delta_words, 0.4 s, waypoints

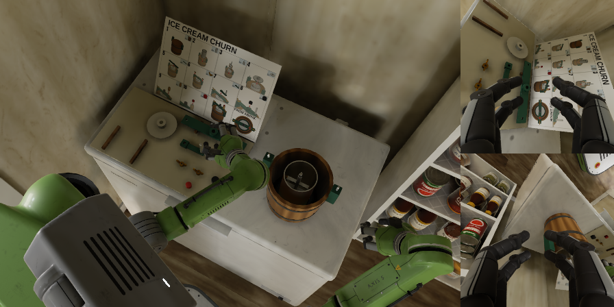R 374 1093 304, -9 89 45, -98 0 -19, 22, tips 18 -19 147, 18 19 147, -18 19 147, -18 -19 147. L -44 1172 615, -39 56 73, 33 -66 68, 46, tips 19 31 147, 18 -31 147, -18 -31 147, -18 31 147. Base. Camera 1370, 0 90 43, 100 0 0

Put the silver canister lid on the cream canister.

R right 0 tipaway 0 close 1t500500500i500500500m500500500r500500500 L left 56 down 45 away 61 tipnear 11 ccw 18 tipright 15 open 1t500499500i500500500m500500500r500500500 B500500500
